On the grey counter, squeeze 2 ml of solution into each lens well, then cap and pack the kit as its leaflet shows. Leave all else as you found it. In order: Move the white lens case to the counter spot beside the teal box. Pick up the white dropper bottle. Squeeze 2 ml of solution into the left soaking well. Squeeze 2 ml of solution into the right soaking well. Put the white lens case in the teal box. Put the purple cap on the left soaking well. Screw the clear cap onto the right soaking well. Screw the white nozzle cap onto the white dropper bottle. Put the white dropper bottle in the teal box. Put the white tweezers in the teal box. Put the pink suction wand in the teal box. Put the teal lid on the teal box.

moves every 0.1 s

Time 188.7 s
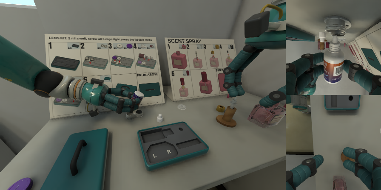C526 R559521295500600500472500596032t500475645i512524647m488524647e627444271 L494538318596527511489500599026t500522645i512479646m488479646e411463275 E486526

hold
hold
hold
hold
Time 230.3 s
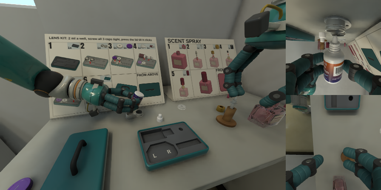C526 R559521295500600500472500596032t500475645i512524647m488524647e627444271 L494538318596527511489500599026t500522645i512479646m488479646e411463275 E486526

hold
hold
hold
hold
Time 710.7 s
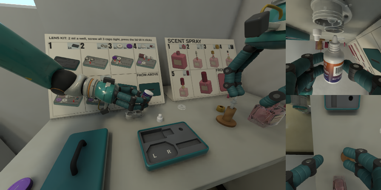C526 R559521295500600500472500596032t500475645i512524647m488524647e627444271 L502538321596527511489500599026t500522645i512479646m488479646e416465277 E486526

hold
hold
hold
hold
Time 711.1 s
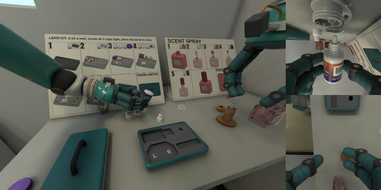C526 R559521295500600500472500596032t500475645i512524647m488524647e627444271 L502538321596527511489500599026t500522645i512479646m488479646e416465277 E486526

hold
hold
hold
hold
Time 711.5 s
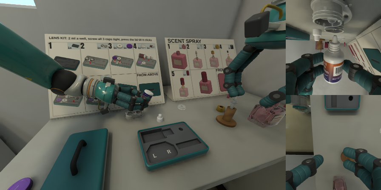C526 R559521295500600500472500596032t500475645i512524647m488524647e627444271 L502538321596527511489500599026t500522645i512479646m488479646e416465277 E486526

hold
hold
hold
hold
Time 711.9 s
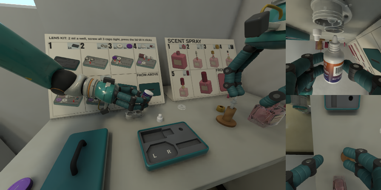C526 R559521295500600500472500596032t500475645i512524647m488524647e627444271 L502538321596527511489500599026t500522645i512479646m488479646e416465277 E486526

hold
hold
hold
hold
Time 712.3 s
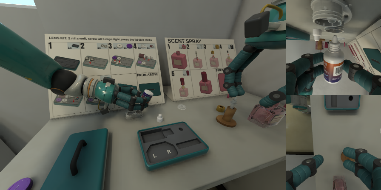C526 R559521295500600500472500596032t500475645i512524647m488524647e627444271 L502538321596527511489500599026t500522645i512479646m488479646e416465277 E486526

hold
hold
hold
hold
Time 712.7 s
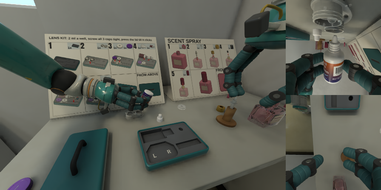C526 R559521295500600500472500596032t500475645i512524647m488524647e627444271 L502538321596527511489500599026t500522645i512479646m488479646e416465277 E486526

hold
hold
hold
hold
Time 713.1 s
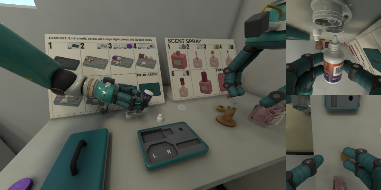C526 R559521295500600500472500596032t500475645i512524647m488524647e627444271 L502538321596527511489500599026t500522645i512479646m488479646e416465277 E486526

hold
hold
hold
hold
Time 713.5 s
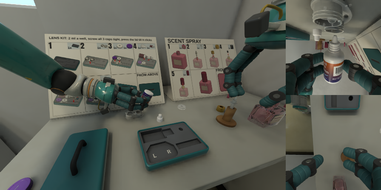C526 R559521295500600500472500596032t500475645i512524647m488524647e627444271 L502538321596527511489500599026t500522645i512479646m488479646e416465277 E486526

hold
hold
hold
hold
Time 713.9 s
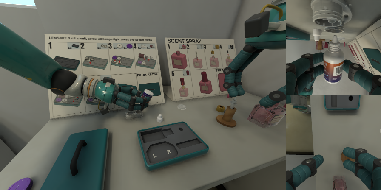C526 R559521295500600500472500596032t500475645i512524647m488524647e627444271 L502538321596527511489500599026t500522645i512479646m488479646e416465277 E486526

hold
hold
hold
hold
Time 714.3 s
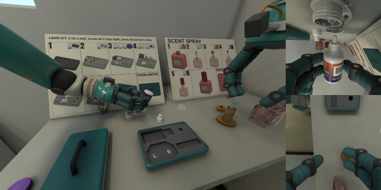C526 R559521295500600500472500596032t500475645i512524647m488524647e627444271 L502538321596527511489500599026t500522645i512479646m488479646e416465277 E486526

hold
hold
hold
hold
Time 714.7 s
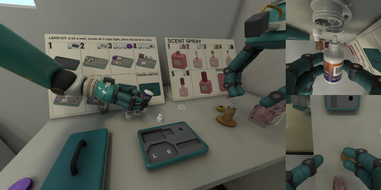C526 R559521295500600500472500596032t500475645i512524647m488524647e627444271 L502538321596527511489500599026t500522645i512479646m488479646e416465277 E486526

hold
hold
hold
hold
